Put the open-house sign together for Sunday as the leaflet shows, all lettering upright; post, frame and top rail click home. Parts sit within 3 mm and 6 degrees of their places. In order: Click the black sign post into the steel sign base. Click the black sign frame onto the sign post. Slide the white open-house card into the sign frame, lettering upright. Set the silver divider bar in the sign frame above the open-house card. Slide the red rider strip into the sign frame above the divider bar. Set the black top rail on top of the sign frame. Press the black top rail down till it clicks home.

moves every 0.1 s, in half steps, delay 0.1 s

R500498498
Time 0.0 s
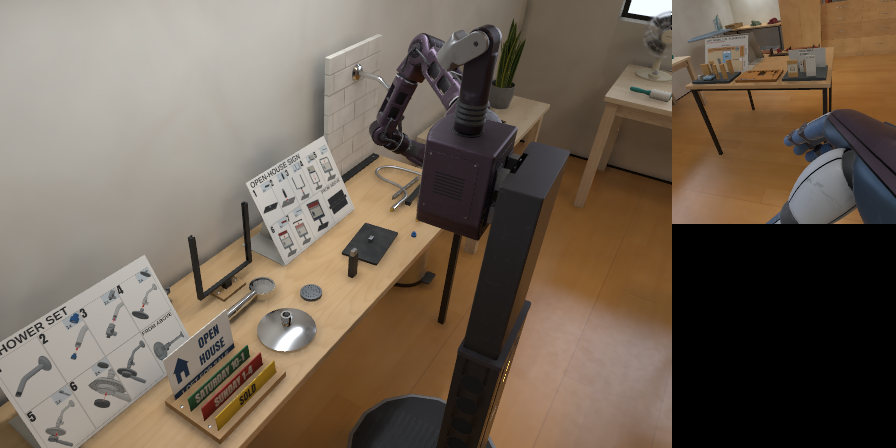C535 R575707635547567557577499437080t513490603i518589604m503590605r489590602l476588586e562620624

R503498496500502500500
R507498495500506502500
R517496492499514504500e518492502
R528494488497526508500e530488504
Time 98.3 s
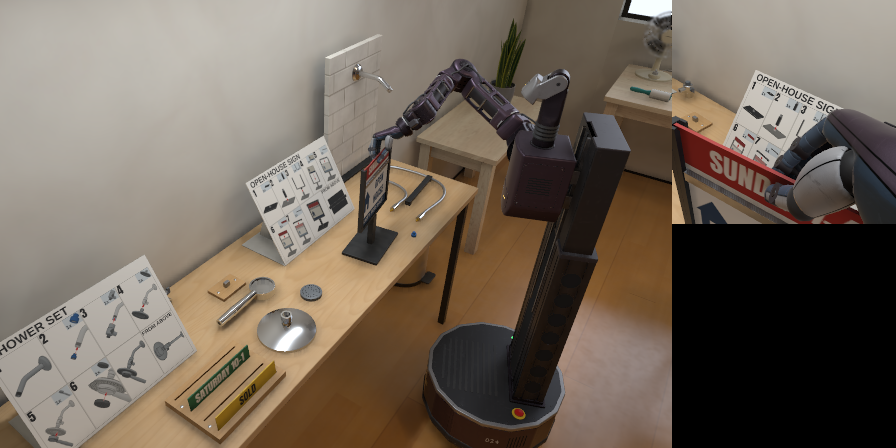C535 R534707631476587457407492536000t512533604i517546605m504545605r489544602l477543591e605662697

Rt500496500i500504500m500505500r500505500l499505500
Rl500504500
Ri500503500r500505500l500506500
Rl500506500
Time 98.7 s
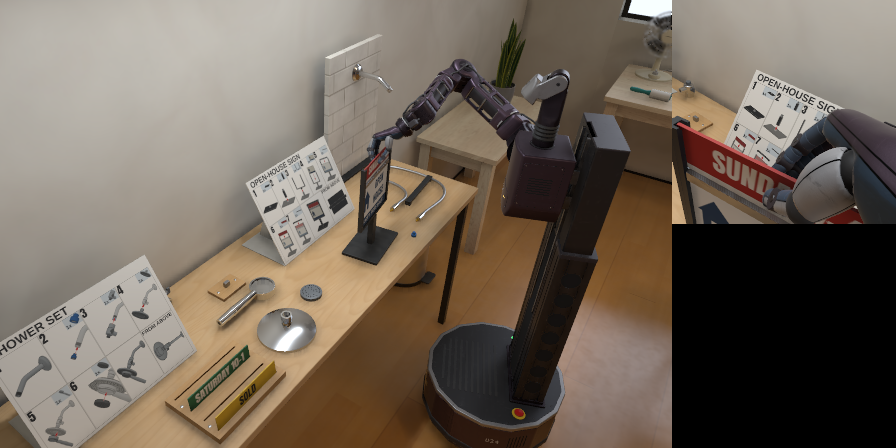C535 R534707631476587457407492536008t512529604i517550605m504550605r489550602l477549591e604662697

Rt501499500m500501500l500505500
hold
hold
hold
R502484498t500497500i501503500m500503500r500503500l500503500
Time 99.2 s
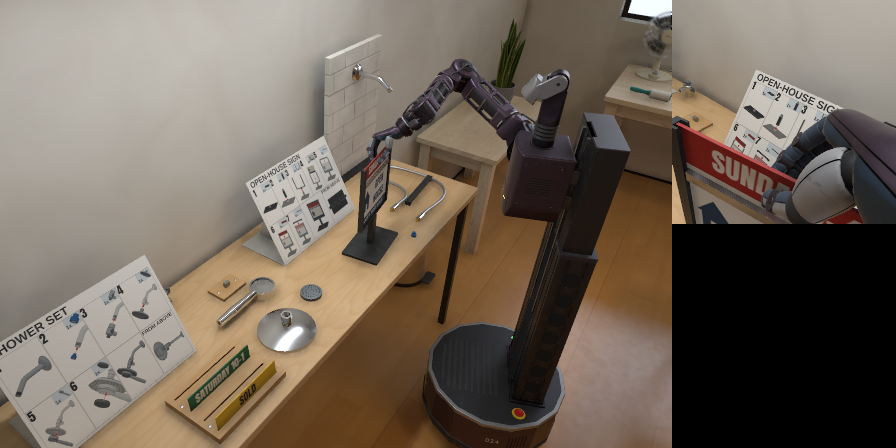C535 R534707631476587457407492536010t513528604i517551605m504551605r490552602l477553591e605662697

R502468498t500494500i501505500m500505500r500505500l500505500
R502454498
R502440498i500503500
R500420498
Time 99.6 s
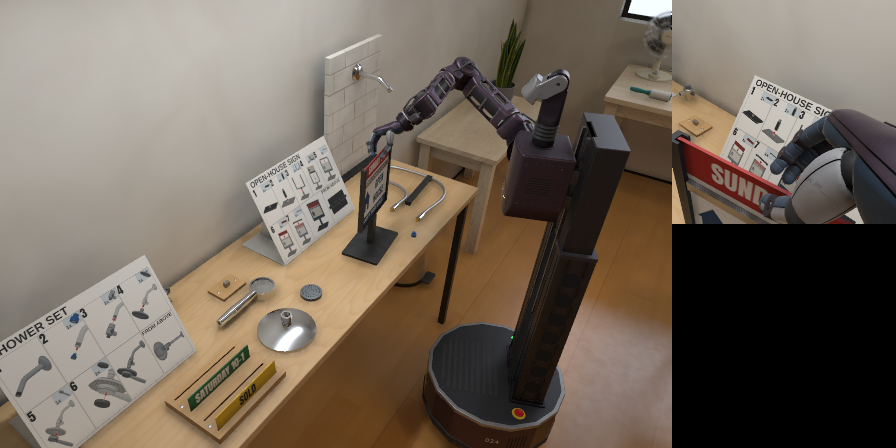C535 R534699631476587457407492536020t512523604i518555605m504555605r490556602l477558591e607658697

R504410503t500499500i500502500m500502500r500501500l500502500e523462491
R521426527
R539458554502502498500t500498500i500502500m500503500r500502500l500502500
R549498573502504498500r500502500
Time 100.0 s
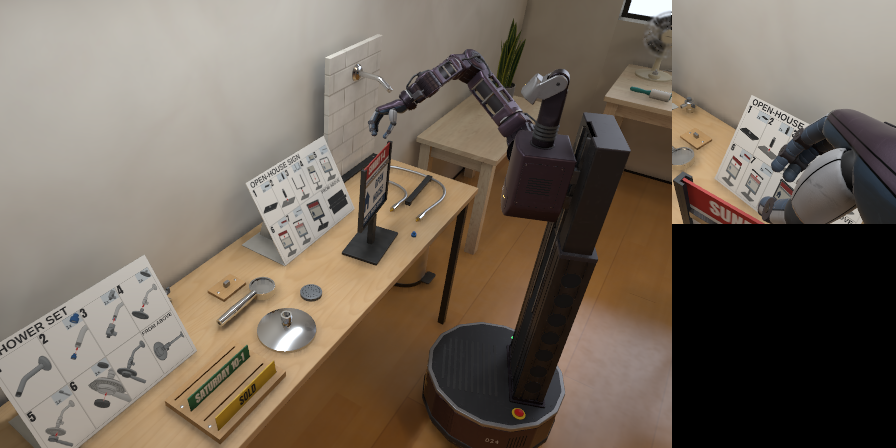C535 R537683636476587457407492537023t512522604i518557605m504557605r489557602l477559591e615654700

R550532576t500497500i500502500m500502500r500503500l500502500
R549550573502502498500e560542561
R549556571503502496500t500497500i500503500m500502500r500502500l500503500e563546555
R549556571503502496500e566554551
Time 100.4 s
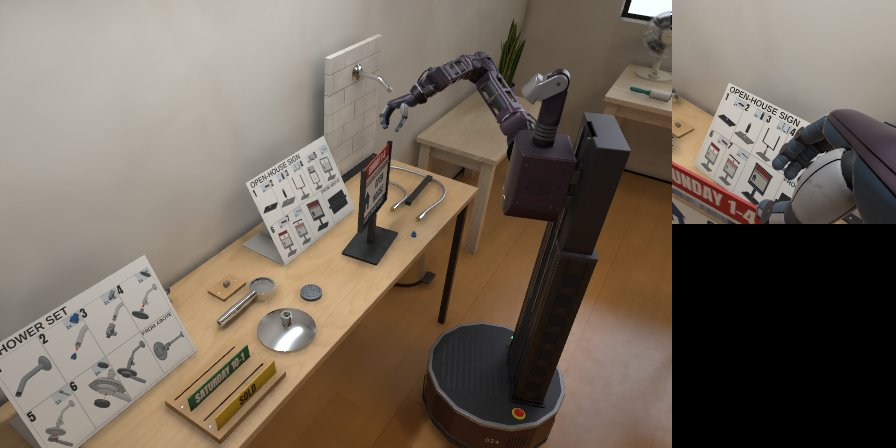C535 R547690653476588459408492539027t512519604i518559605m504560605r489560602l477561591e628663713

R549556573503502496500t500497500i500502500m500503500r500502500l500503500e568560548
R549556573503502496500e571564542
R549558571503502496500t500497500i500502500m500502500r500503500l500502500e572566534
R547558571503504496500
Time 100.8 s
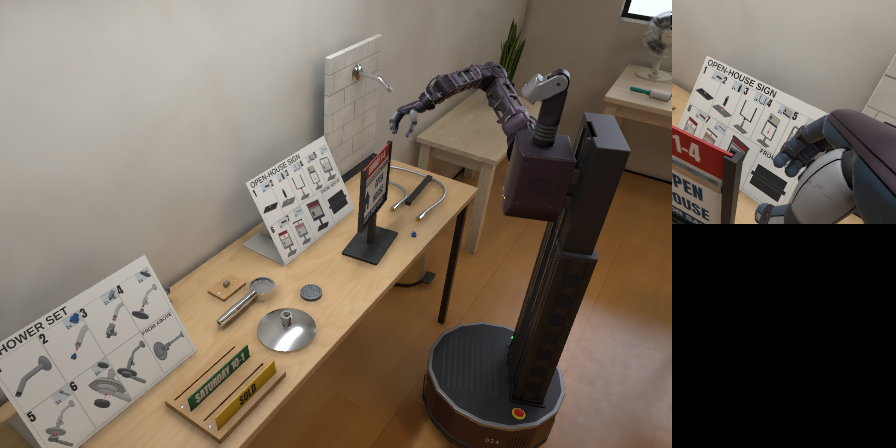C535 R559704672477589461409494540034t512516604i518562605m504563605r489563602l477565591e643677722

R547558571503504496500i500503500m500502500r500502500l500502500
R545562571503502496500
R543564568503502496500t500498500m500502500r500502500l500502500
R542568564505504497500
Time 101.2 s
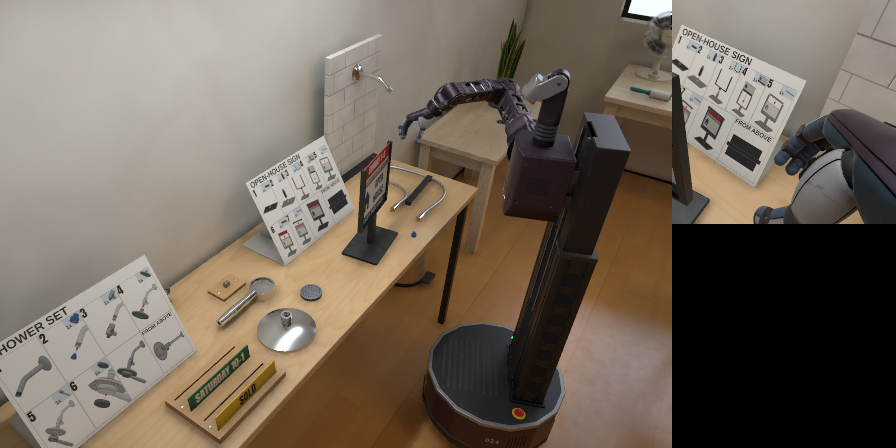C535 R568716686478590462409495542037t512515604i518565605m504564605r489565602l477567592e660692725

R540572562505504497500i500501500m500501500r500502500l500502500
R536574559503502496500l500501500
R535580557503504496500t501499500i500501500m500501500l500501500e557548484
R531584553503504496500
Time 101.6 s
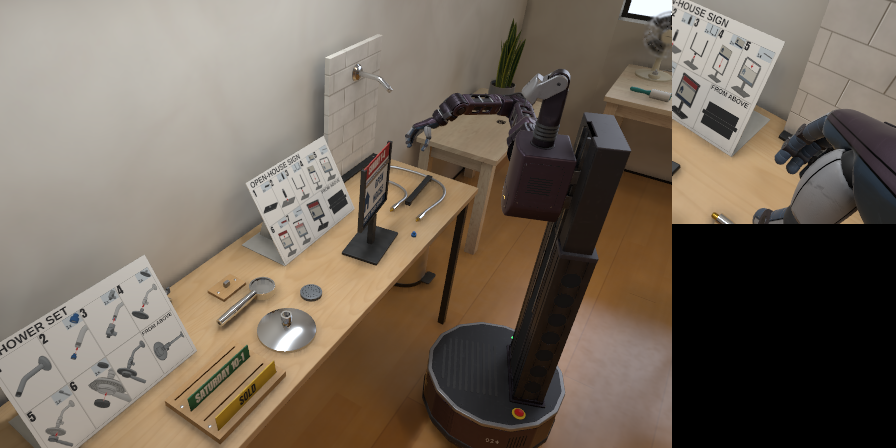C535 R577733700479591464410497544040t512513604i518566605m504566605r489567602l477568592e674704723

R528586548505504497500
R524590544505504497500e525500491
R521592539505504497500e512484498
R519594537505506495500e497478504
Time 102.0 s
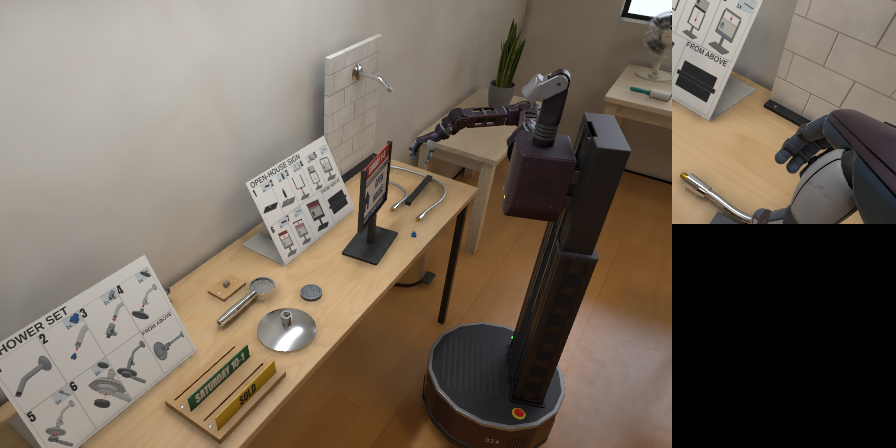C535 R583755712481592467411498546041t513513604i518566605m504566605r489567602l477569592e679705721

R517594535505506495500e483474510
R516590532503504496500e474480511
R516584530503504496500e468490510
R511562522e470494510
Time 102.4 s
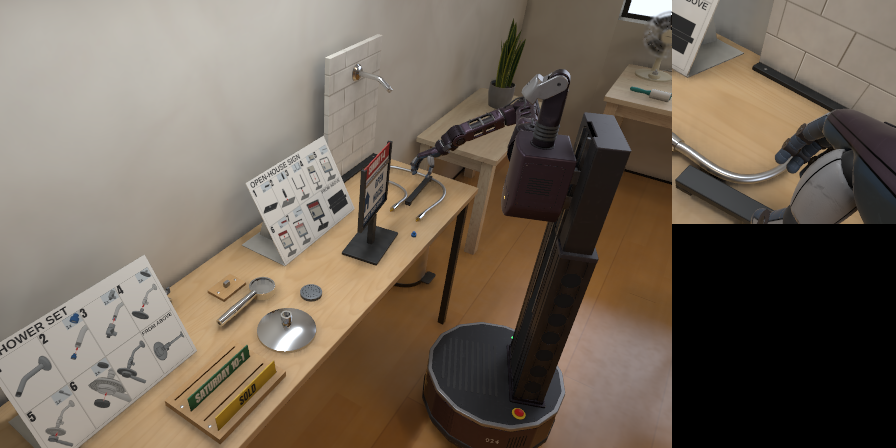C535 R587775720482594469413500549041t513512604i518566605m504566605r489567602l477569592e674701723

R505540509
R502520500
hold
hold
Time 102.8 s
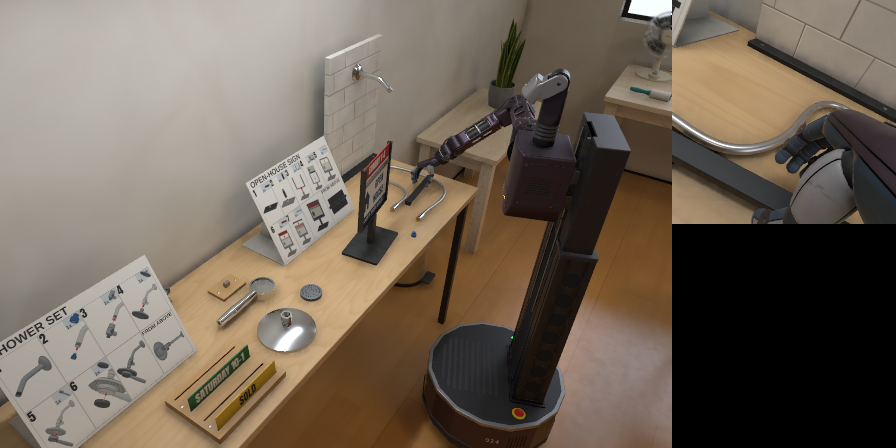C535 R588781721483594470413500550041t513512604i518566605m504566605r489567602l477569592e671701724

hold
hold
R498500500
hold
hold
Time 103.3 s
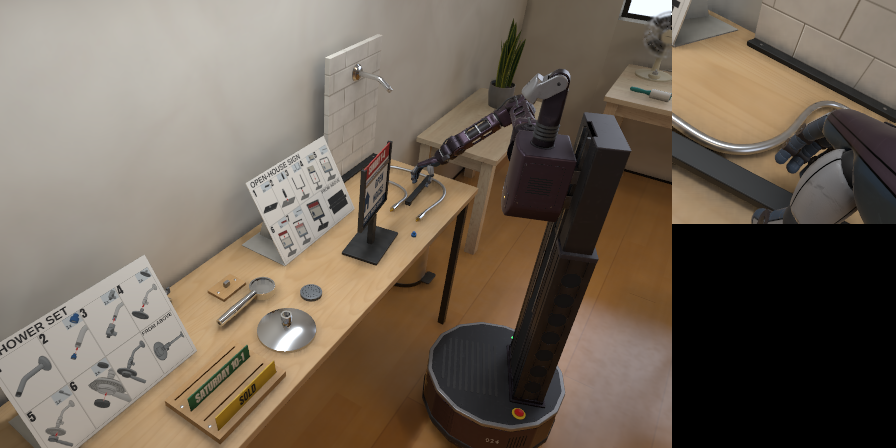C535 R588781721482594470413500550041t513512604i518566605m504566605r489567602l477569592e671701724

R498500498
hold
hold
R500512498500500498500t500501500i500499500m500499500r500499500l500499500
R498526498i499500500r500497500l500497500
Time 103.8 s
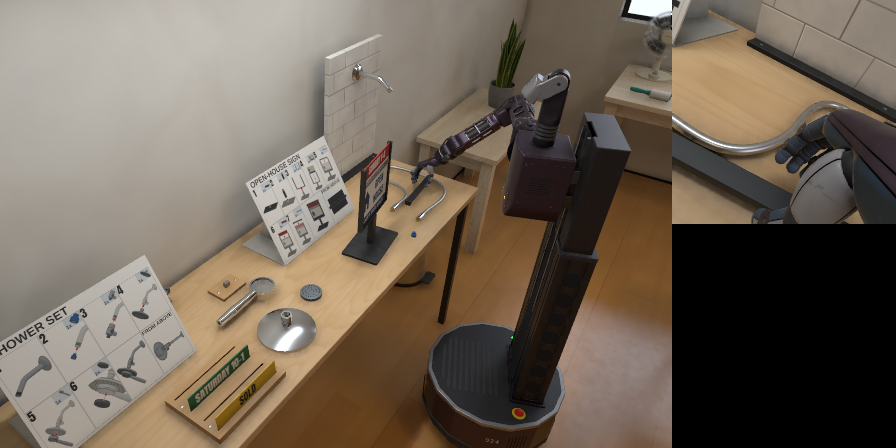C535 R587781721483594470413500550041t513513604i518566605m504566605r489567602l477569592e670701724

R498530498t500505500i500497500l500497500
R499524496t500502500m500497500
R501512496t500505500i500497500m500499500
Rt500499500i500499500m500501500
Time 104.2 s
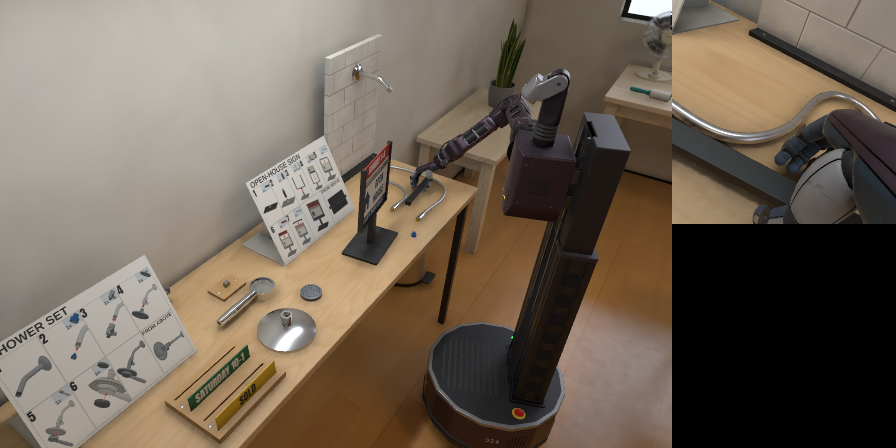C535 R587787721483594470413500550035t513516604i518563605m504564605r489564602l477566592e666702725

Rt500505500i500497500m500499500
R500500498t500503500i500495500m500496500r500495500l500494500
Ri500495500
Rt500503500i500495500m500496500r500495500l500495500
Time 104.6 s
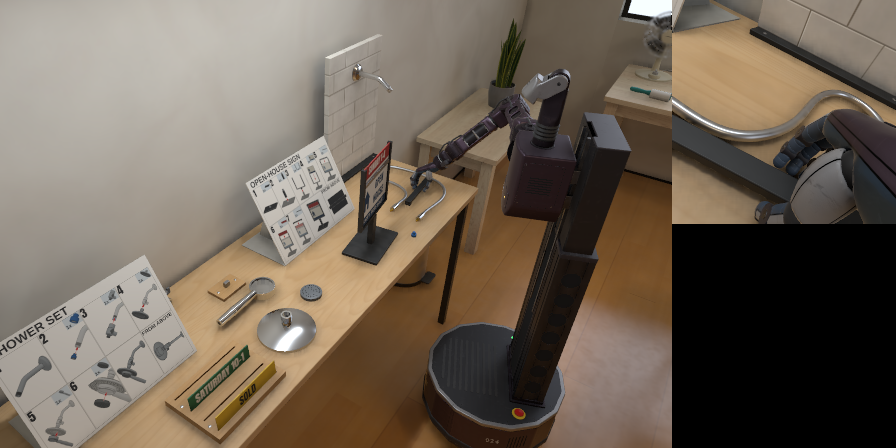C535 R587787721483594470413500550028t513519604i518558605m504561605r489560602l477561592e666702725

Ri500495500m500496500r500494500l500495500
Rt499503500i500495500m500496500r500494500l500495500
Rt499503500i500495500m500496500r500494500l500495500
Rt500500501i500499500m500496501r500494500l500495500
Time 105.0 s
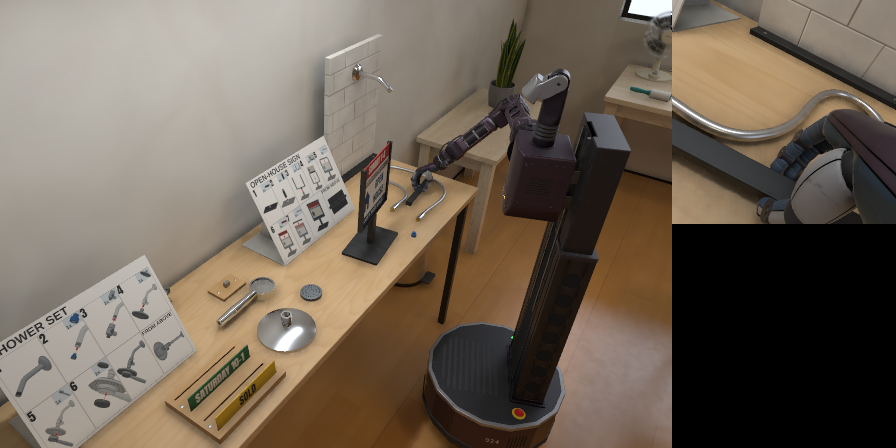C535 R587787721483594470413500550021t513521604i518554606m504557605r489554603l477555592e666702724

Rt500498500m500496500r500499500l500495500
Rt500499500m500495500l500495500
Rm500494500l500495500
Rl501500500
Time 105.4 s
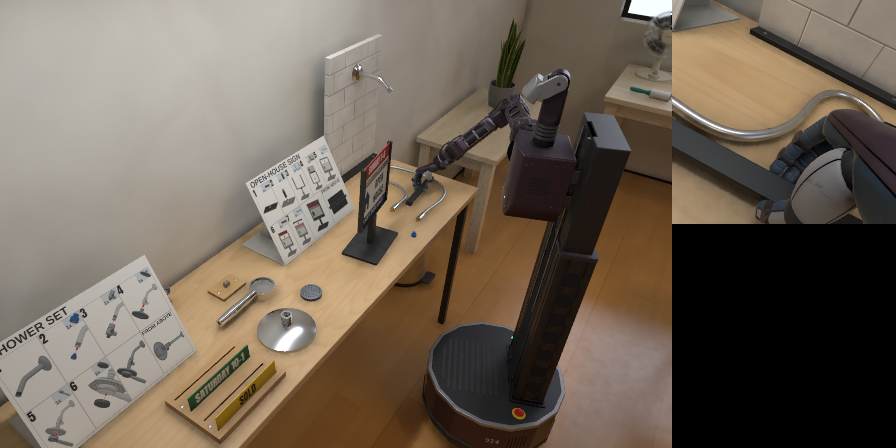C535 R587787721483594470413500550021t513519605i518553606m504552605r489553603l476550592e666702725

Rt500505499i500498499m500500499r500499499l501499500
Rt500512498i500495499m500500499r500498499
Rt501517496i499493498m500498498r500498499
Rt501517496i499492498m500495498
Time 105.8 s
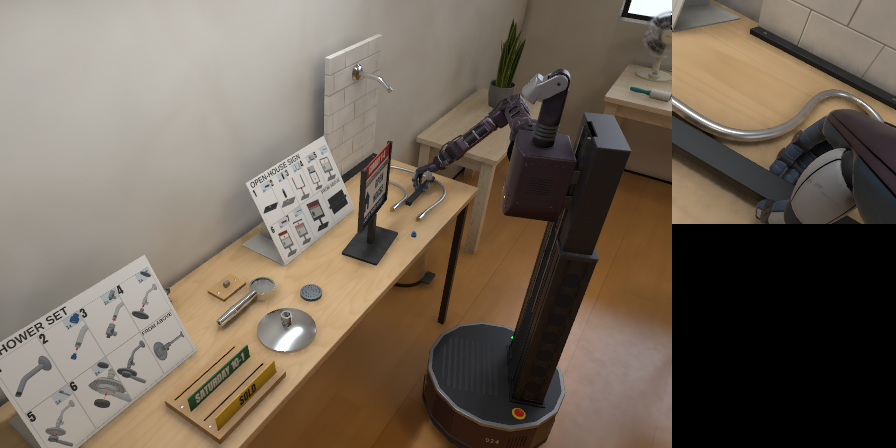C535 R587787721483594470413500550018t513521604i518552605m504552605r489552602l477550592e666702725

Ri499491497m500494498l500498499
Ri500491497
hold
Rt500516496l501500500
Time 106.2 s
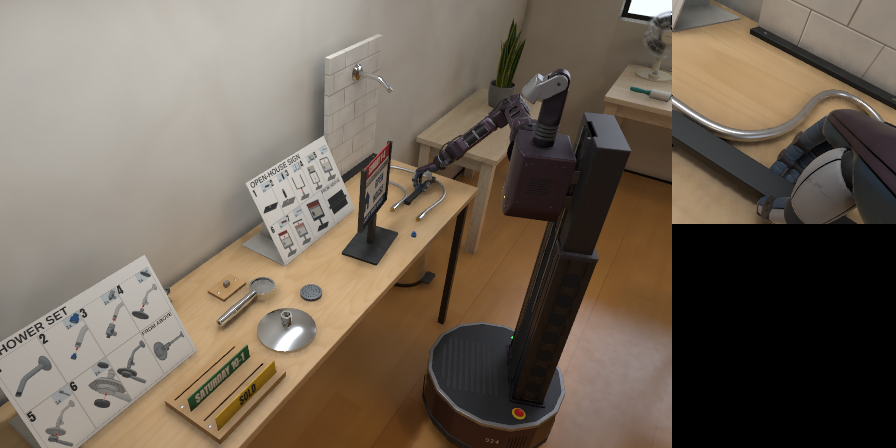C535 R587787721483594470413500550017t513522605i517552605m503551605r489551602l477549591e666702725

R500496500
R498480500
R496460497
R491434493
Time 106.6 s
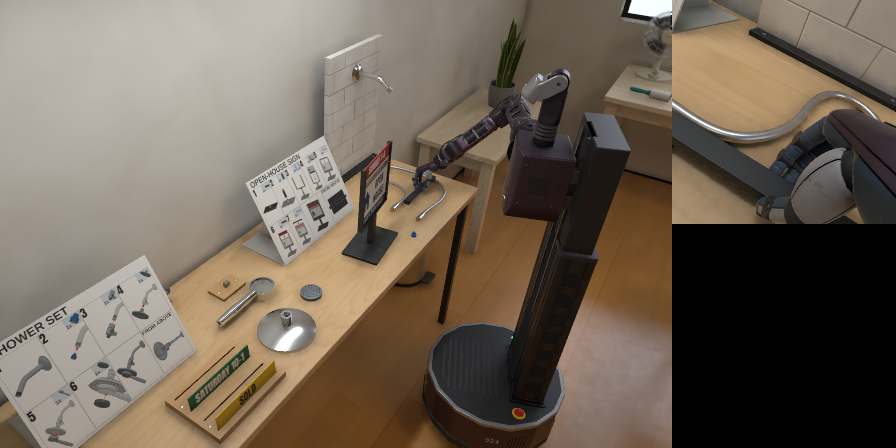C535 R587784721483594470413500550017t513522605i518552605m503551605r489551602l477549592e669701724

R482416485
R467410475500498500500
R452414467
R439422461498496500500
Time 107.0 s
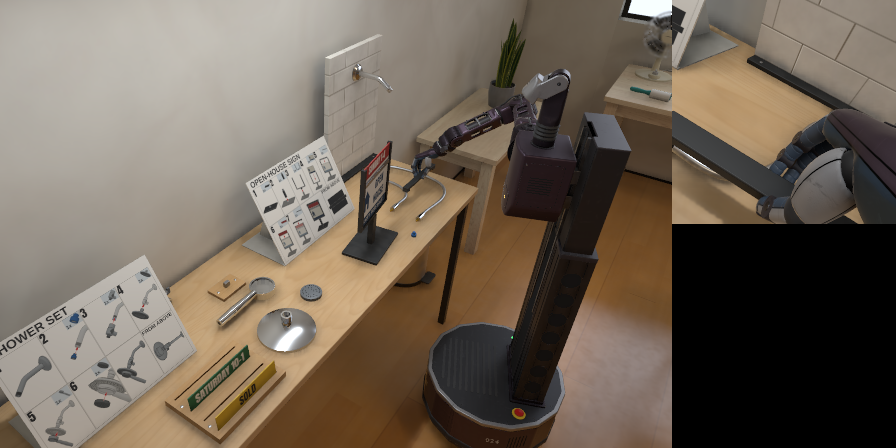C535 R582766717483594470413500549017t513522605i518552605m503551605r489551602l477549592e672700723

R431430456498496500500
R430434454500496500500
R430432454500496500500
R432432454498496500500t499516496l499500500
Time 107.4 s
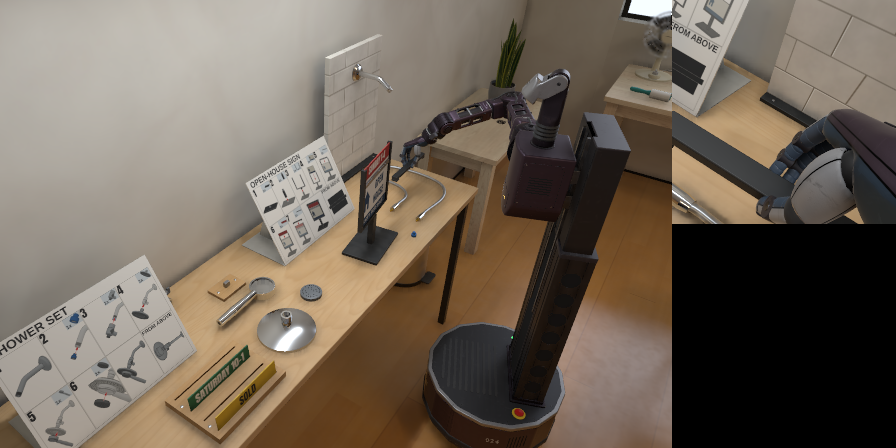C535 R568750708485594469412501547017t513522605i518552605m503551605r489551602l477549592e659697725

R434432453
R436432449500498500500
R441430443500496500500
R448430440498496500500e433468489
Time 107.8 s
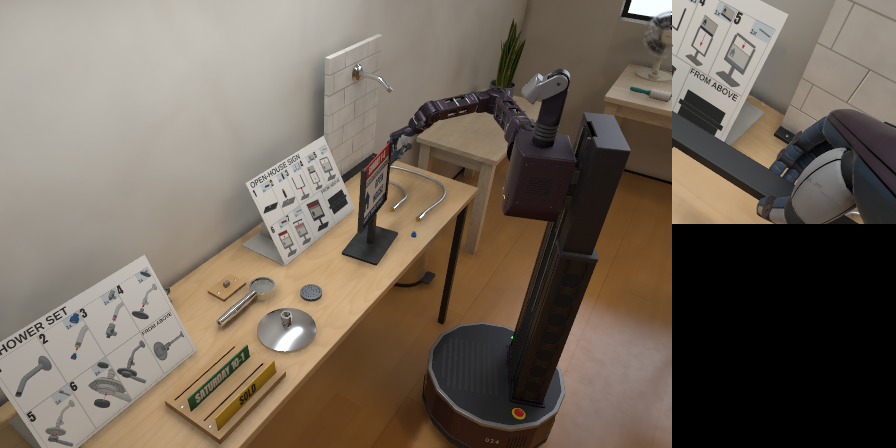C535 R552734696486594468410502544017t513522605i518552605m503551605r489551602l476550592e643693725

R452430437498496500500e435464485
R457428434e432462479
R461430430500496500500e437460475
R468430425498496500500t499516495l501499500e441458472
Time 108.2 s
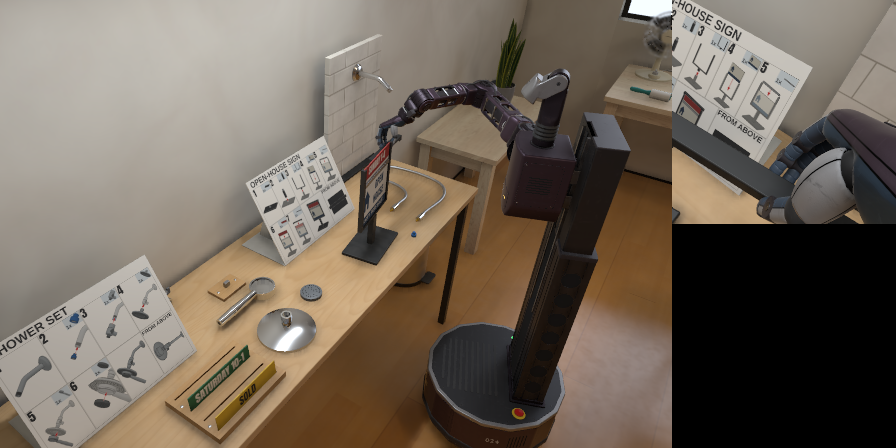C535 R543720684487593467409503542017t513522605i518552605m503551605r489551602l476550592e628684720

R474430424498496500500e448452469
R478430422
R483432419500498500500
R487434417498496500500
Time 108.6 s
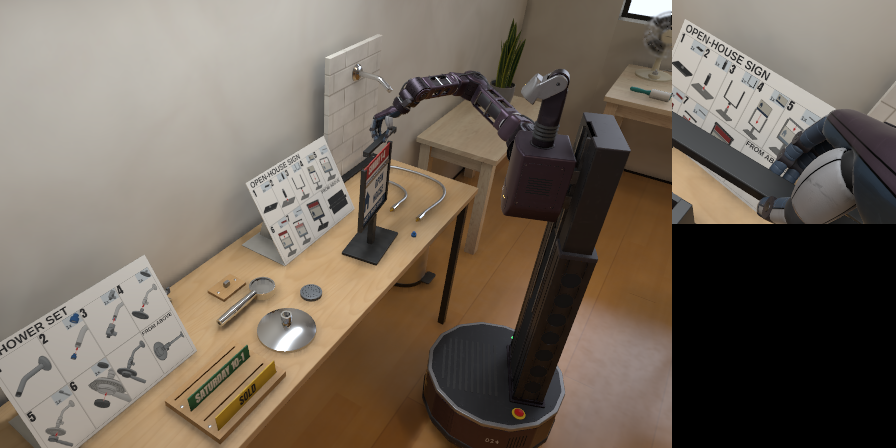C535 R537703665489593466408504540017t512522605i518552605m503551605r489551602l477550592e617674713

R491434418498496500500e464448455
R493436416498496500500e471434448
R492434414e474432442
R492438412500496500500e476436436
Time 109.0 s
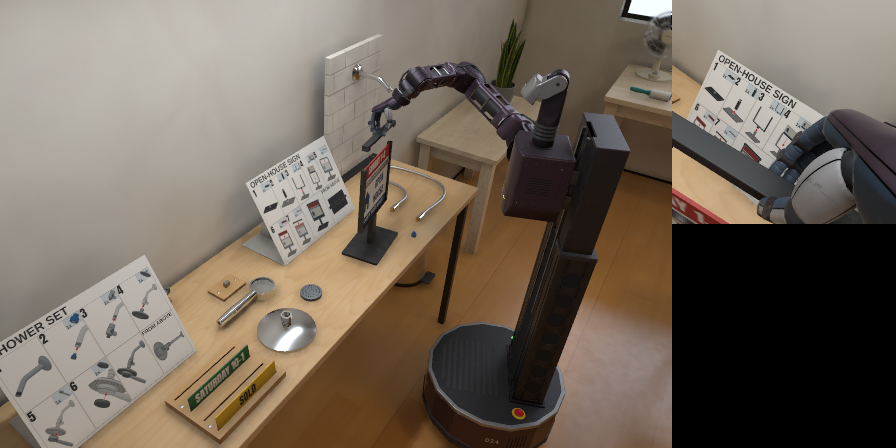C535 R535689647490593464407505537017t512522605i518552605m503551605r489551602l477550592e609661701

R492452414500496500500e478444436
R495498435e481474459
R497542459498498500500e484504486
R498554482
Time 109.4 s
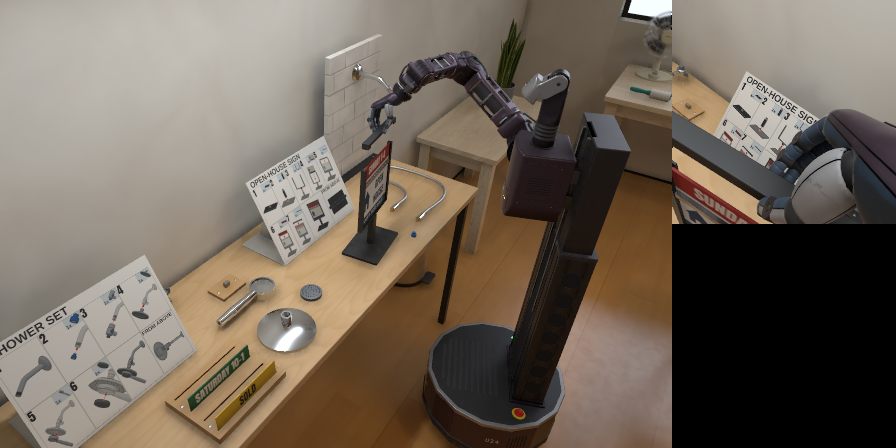C535 R534686633491593464407505536017t512522605i518552605m503551605r489551602l477550592e605655692

R501540494
R502522498
hold
hold
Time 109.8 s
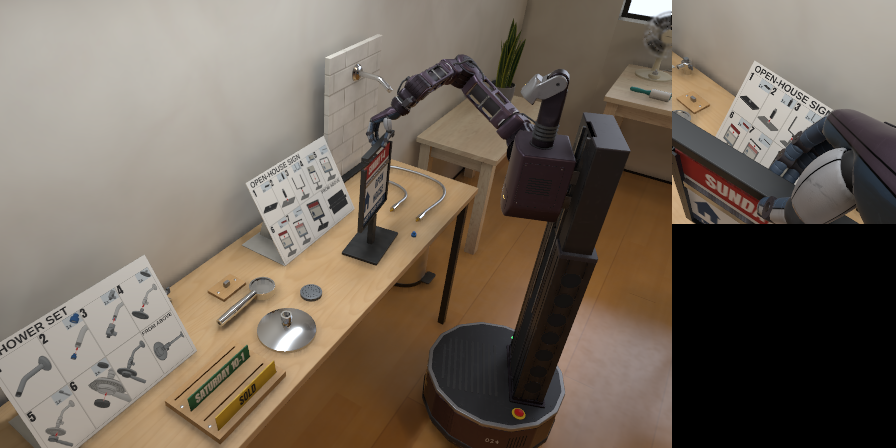C535 R534694633491593463407505535017t512522605i518552605m503551605r489551602l477550592e604657693

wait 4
R503498496
hold
hold
hold
R500502498499500494500
R496506499494502487500
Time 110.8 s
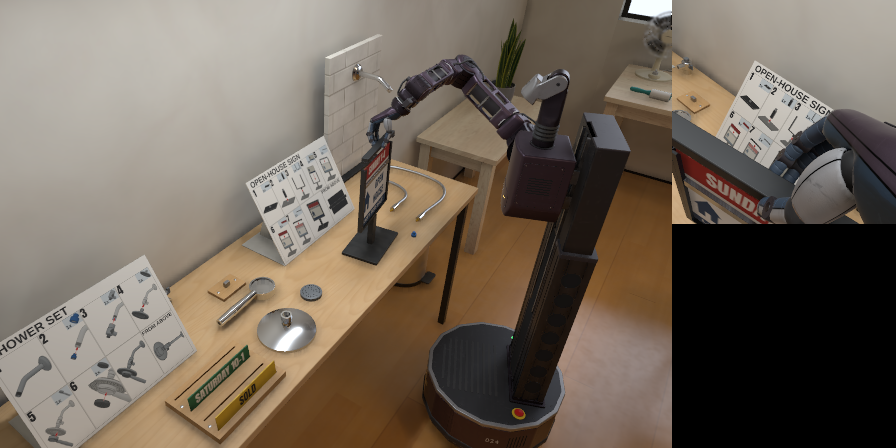C535 R534694632492593463407506535017t512522605i518552605m503551605r489551602l477550592e604657692

R492510501491502481500
R490512503489500476500
R492512501489500478500
R494512499492502485500
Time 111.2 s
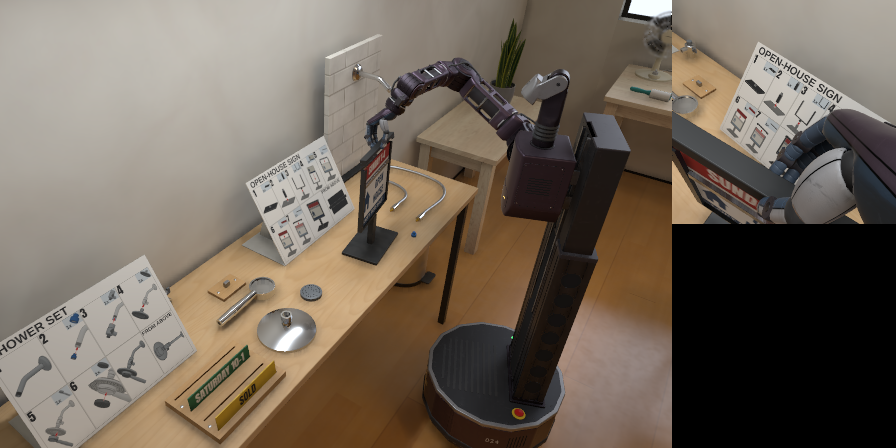C535 R532696633508589455410525535017t512522605i518552605m503551605r489551602l477550592e600661691

R496512497497502492500
R499510494
R501506492
R501502494502500500500
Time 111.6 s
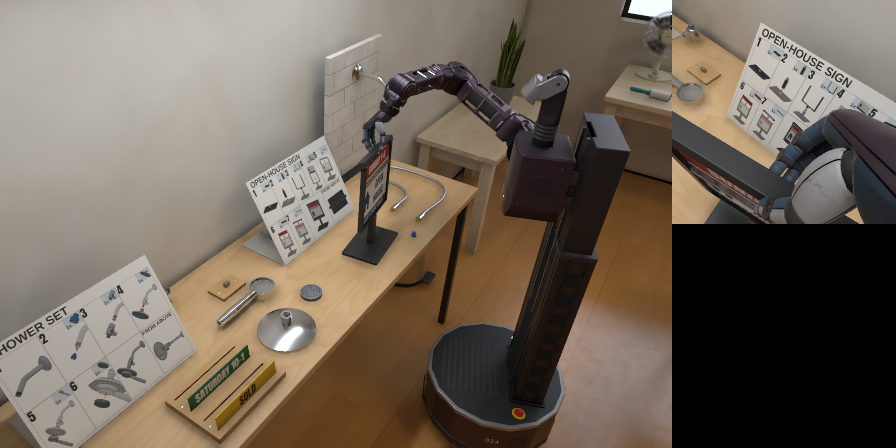C535 R531699632511588454411529535017t512522605i518552605m503551605r489551602l477550592e598662690

R501500496
R501500496502500498500
R501500496
R501502496502500498500
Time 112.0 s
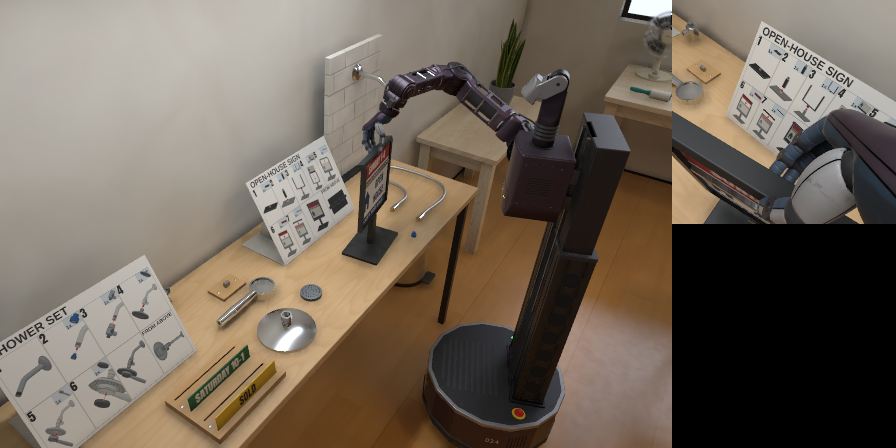C535 R531699632511589455411529535017t512522605i518552605m503551605r489551602l477550592e598662689

R503502496504500499500
hold
R507498495502500502500
R509498493501500504500
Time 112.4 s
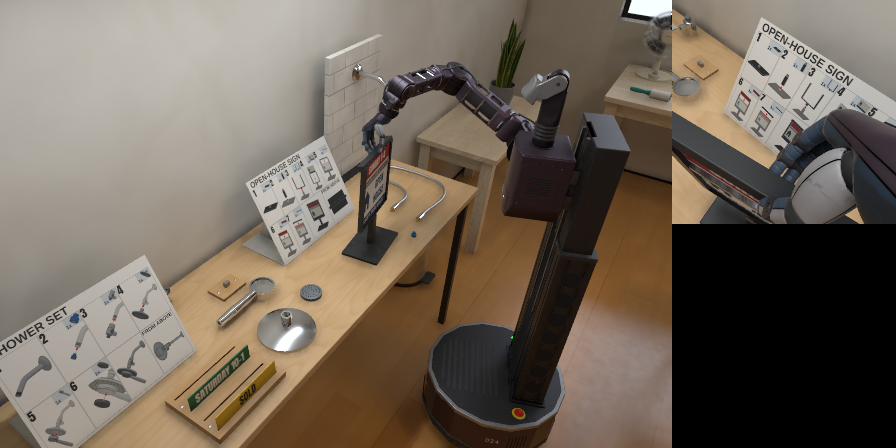C535 R531700632512589457411529536017t512522605i518552605m503551605r489551602l477550592e598661689

R509498493505500511500
R507500493508500515500
R507498493510500517500e514484504
R507498495509500519500e514484504
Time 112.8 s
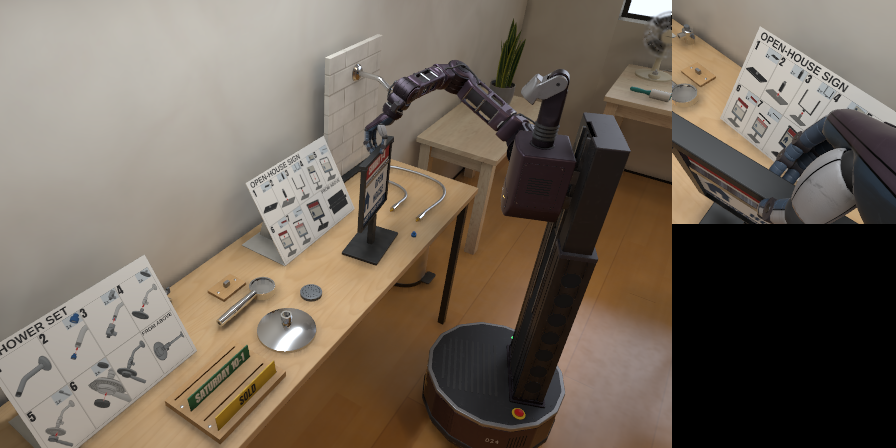C535 R533699631504592461409519537017t511521605i518550605m503551605r489551602l477549592e600659690

R507500495510500517500
R507500495508500517500
R505500495506500513500
R505500497505500509500
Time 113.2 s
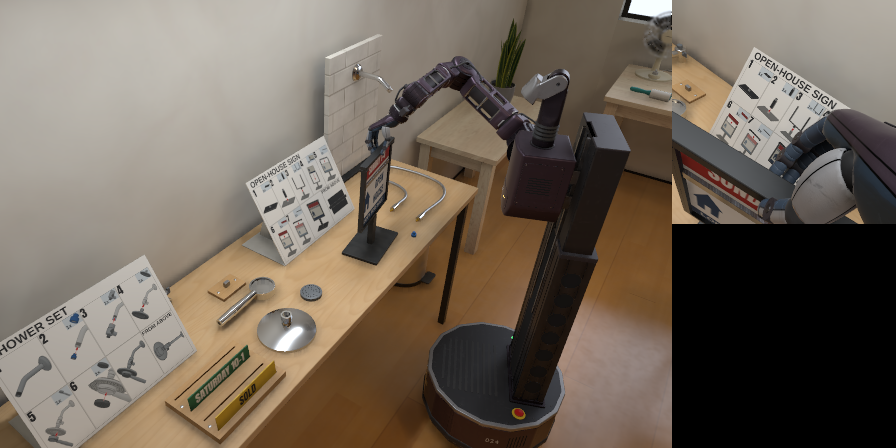C535 R533700631490594467408503538017t512521605i518551605m503551605r489551602l477549592e602657691

R505502497503498508500t501517495i500493498l499499500
R503502496503500506500
R503502496
hold
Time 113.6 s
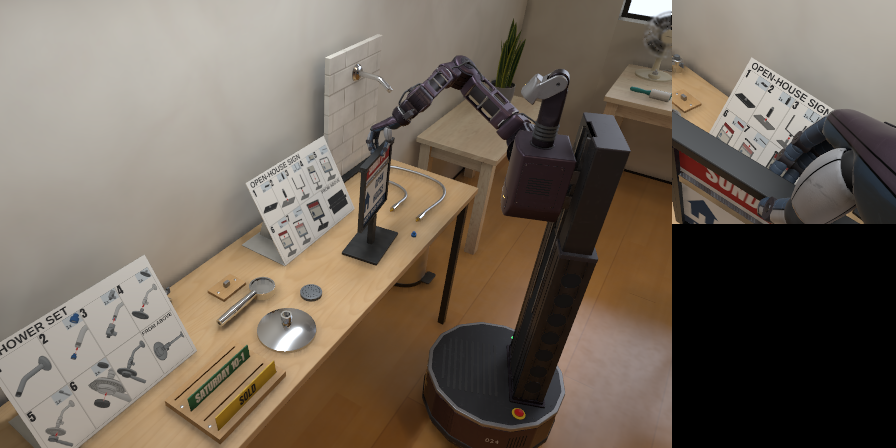C535 R533700631486594469407499538017t512522604i518552605m503551605r489551602l476549592e602657691

R502500498t501516496i499491497l500498499
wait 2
R501500496500500502500t500512497i500493498m500496498l500499500
Rt500504499i500498499m500499499
Rt500499500i500501500m500501500r500501500l500501500
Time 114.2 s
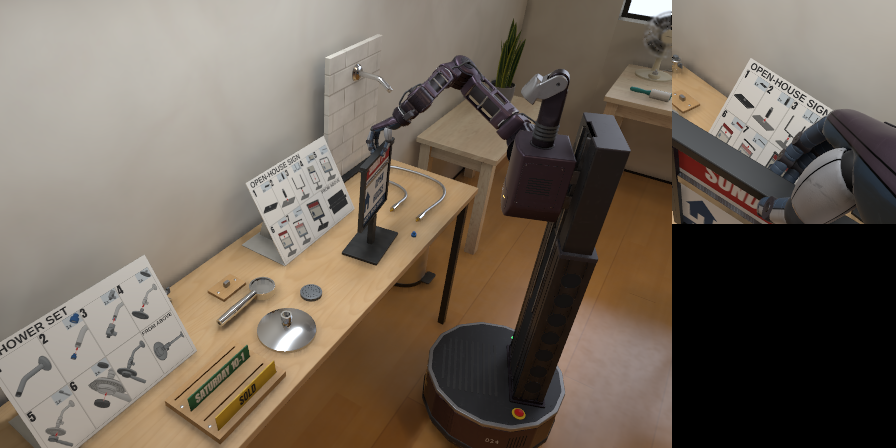C535 R533700631485594469407498538017t513522605i517552605m503551605r489551602l476549592e602657691

Rt500497500i500503500m500503500r500504500l500503500
Rt500496500i500505500m500505500r500505500l500504500
Rm500504500l500504500
Rt500500499i500503500m500505500r500504500l500508500
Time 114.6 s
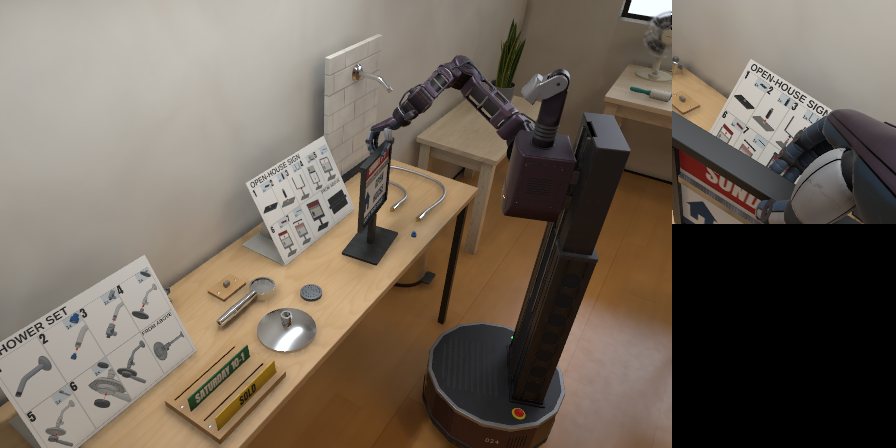C535 R533700631485594469407498538026t512517605i517557605m503556605r489556602l477553592e602657691

Rt500502500m500503500l500508500
R502496498i500501500
R502484498l500502500
R503474496t500501500
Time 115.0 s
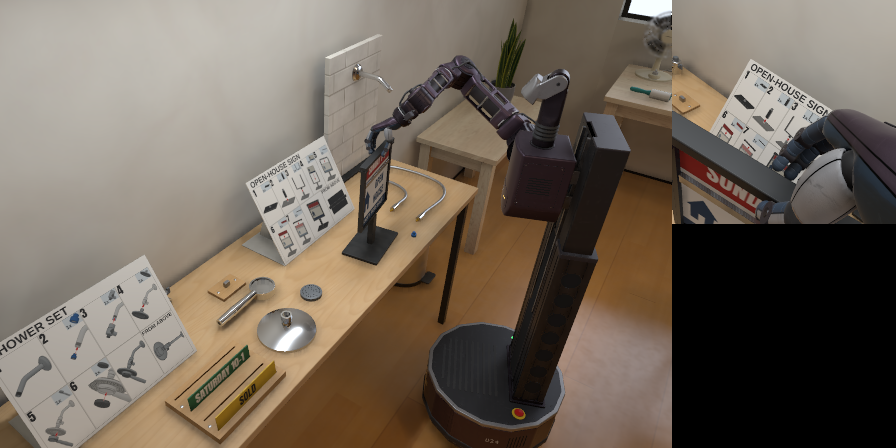C535 R533700631485594469407498538027t513519604i517558605m503559605r489558602l477561592e603657691

R511476491
R522484485
R525492481e509484495
R523498483e507486495
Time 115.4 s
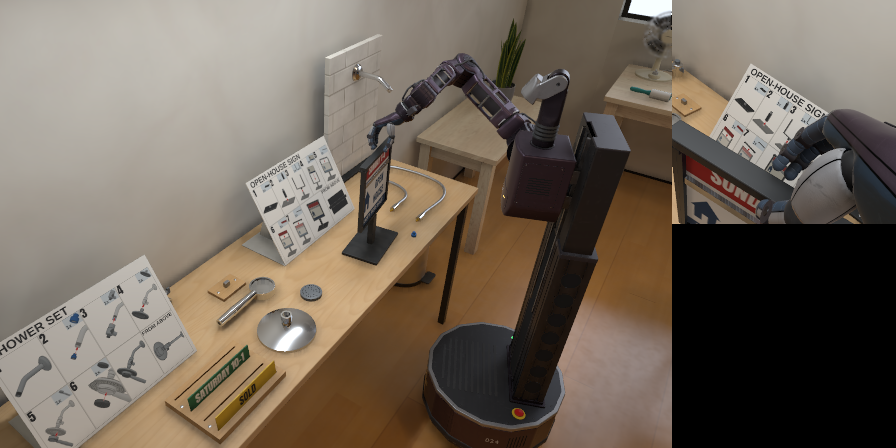C535 R537695629485594469407498538026t513520604i517558605m503559605r489559602l477561592e604654690

R514500490
hold
hold
hold
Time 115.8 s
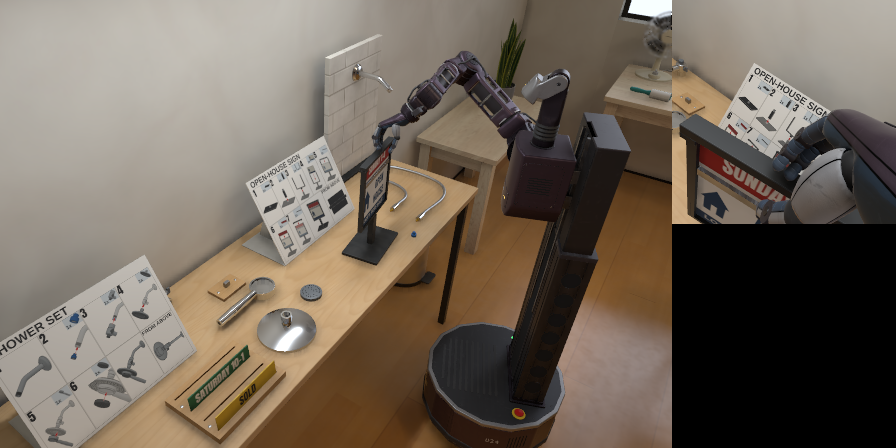C535 R538695628485594469407498538026t513520604i517558605m503559605r489559602l477561592e605653690

hold
R503504496
R503508496
R500510498
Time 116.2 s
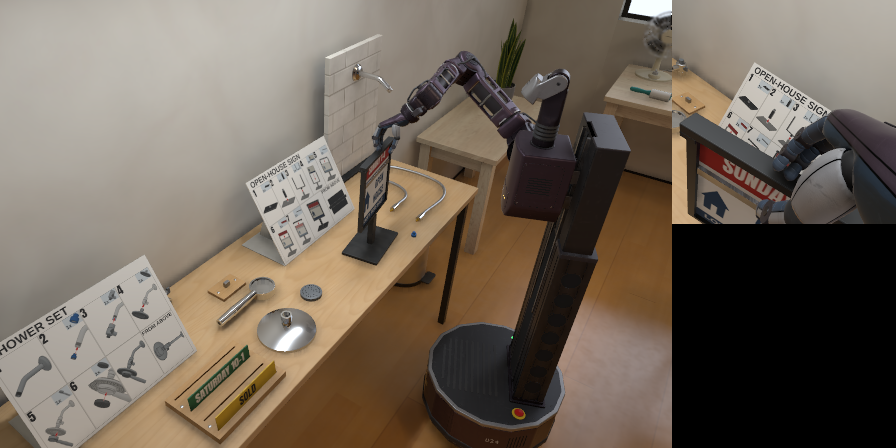C535 R539696628485594469407498538026t513520604i517558605m503559605r489558601l477561592e605653690

R500514498r500501501
R501516496
R501520496r500502502
R501526496r499503502
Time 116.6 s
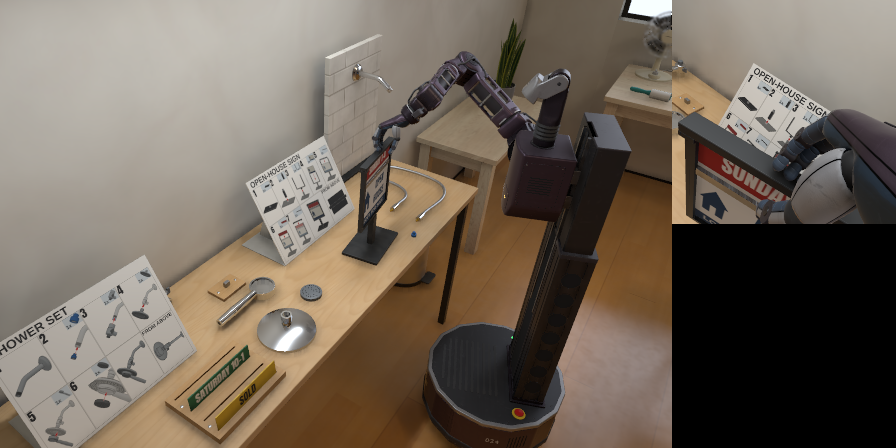C535 R539696628484594470407496538026t513520604i517558605m503559605r490557601l477561592e604654690

R501530496r499503503
R499534496
R499536496m500499500r499503503
R496502497500500500500r498504504
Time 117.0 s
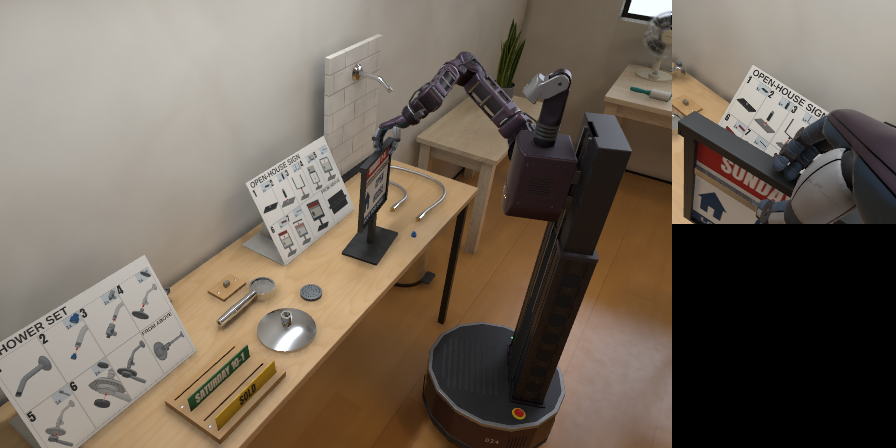C535 R539697628482594471408494538026t513520604i517558605m504559605r491558600l477561592e604654690

Rm500499501
hold
hold
R498508498r499504501
